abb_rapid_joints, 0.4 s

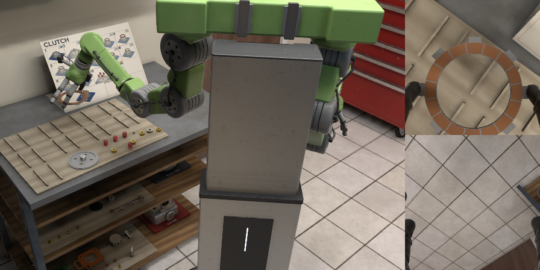R joints 20 -38 63 93 106 164 -5, 349 -296 85, 0 0 -100, 0 100 0, 126, tips 18 -74 147, 18 74 147, -18 74 147, -18 -74 147. L joints 51 6 47 65 129 113 -101, 391 676 148, 8 48 -87, 99 -17 0, 126, tips 18 98 131, 18 -104 128, -18 -64 146, -18 68 145. Torso joints 728. Base. Camera -1082 102 976, 83 3 -55, 6 -100 3
T_ROB_R: MoveAbsJ [20.3,-38.2,63.2,93.0,105.5,164.1,-4.8], vmax, fine, tool0;
T_ROB_R: g_MoveTo 126.1;
T_ROB_R: Set_thumb [18.4,-73.8,146.7];
T_ROB_R: Set_index [18.4,73.6,146.7];
T_ROB_R: Set_middle [-18.4,73.6,146.7];
T_ROB_R: Set_ring [-18.4,-73.6,146.7];
T_ROB_L: MoveAbsJ [51.1,6.1,47.1,65.1,129.4,112.8,-101.5], vmax, fine, tool0;
T_ROB_L: g_MoveTo 126.1;
T_ROB_L: Set_thumb [18.4,98.2,130.9];
T_ROB_L: Set_index [18.4,-104.2,127.7];
T_ROB_L: Set_middle [-18.4,-64.4,146.5];
T_ROB_L: Set_ring [-18.4,67.7,145.4];
Set_torso [728.3];
Set_base [0.0,0.0,0.0];

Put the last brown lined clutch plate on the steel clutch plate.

T_ROB_R: MoveAbsJ [20.4,-38.2,63.2,93.1,105.6,164.1,-4.8], vmax, fine, tool0;
T_ROB_L: MoveAbsJ [39.1,2.2,50.4,67.6,123.2,118.3,-98.3], vmax, fine, tool0;
T_ROB_L: Set_thumb [18.4,98.3,130.9];
T_ROB_L: Set_index [18.4,-104.9,126.0];
T_ROB_L: Set_middle [-18.4,-49.5,149.1];
T_ROB_L: Set_ring [-18.4,53.1,148.2];
